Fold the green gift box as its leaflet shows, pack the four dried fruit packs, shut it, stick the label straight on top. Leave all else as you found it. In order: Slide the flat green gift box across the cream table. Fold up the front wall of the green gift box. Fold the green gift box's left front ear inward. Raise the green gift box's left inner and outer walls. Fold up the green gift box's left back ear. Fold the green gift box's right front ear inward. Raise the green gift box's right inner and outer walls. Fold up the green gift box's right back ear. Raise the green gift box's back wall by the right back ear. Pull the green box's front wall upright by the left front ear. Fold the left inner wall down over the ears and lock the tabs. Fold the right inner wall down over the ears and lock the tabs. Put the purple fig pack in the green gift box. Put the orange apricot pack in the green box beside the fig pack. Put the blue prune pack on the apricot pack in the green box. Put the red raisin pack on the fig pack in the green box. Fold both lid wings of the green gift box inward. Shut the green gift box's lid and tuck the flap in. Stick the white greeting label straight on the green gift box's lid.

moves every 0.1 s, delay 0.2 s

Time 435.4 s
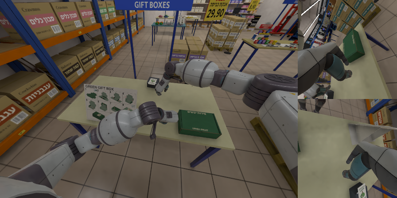C545 R525640409520586546420542457015t521532653i523582655m509554593e603558315 L525638337497590543401504485011t522464653i523421654m509446592e399631291 E508545

R488501506511487492500 L487498491489496498500i500498501
R489502505511487493500 L488499491489496499500
R489501506511487493500 L488499491490496499500
R490501507512487492500 L488498491490496499500
R489501506512486492500 L487498491490496498500
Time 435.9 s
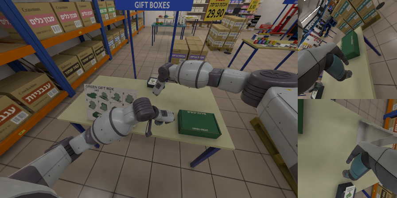C545 R520640413517572567437560451016t521533653i523583655m509554593e601555317 L519638331497597525403503478012t522465653i523419655m509446593e395631289 E508545

R489501506511486492500 L486498491490496498500
R489502506511487492500e495495503 L487499491489496498500
R489502507512487493500e494495504 L487499491489496499500
R490502507512487493500 L488499492490496499500
R491502507511486492500 L492499494
